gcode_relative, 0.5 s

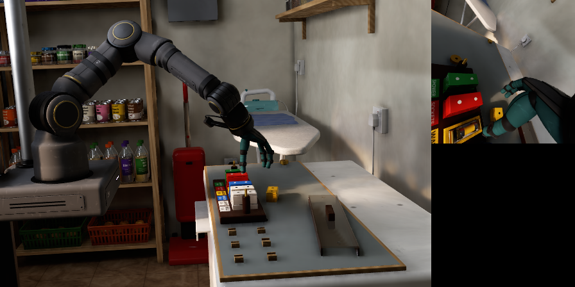R 547 40 92, 0 -1 -100, 81 58 0, 69, tips 13 -2 105, 20 80 106, 5 80 105. Base. Camera 386 -1245 399, 5 98 -18, 100 -5 -4

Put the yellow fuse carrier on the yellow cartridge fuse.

G91 G1 X28.6 Y-20.1 Z-17.8 A-0.1 B0.1 C29.1 S68.7
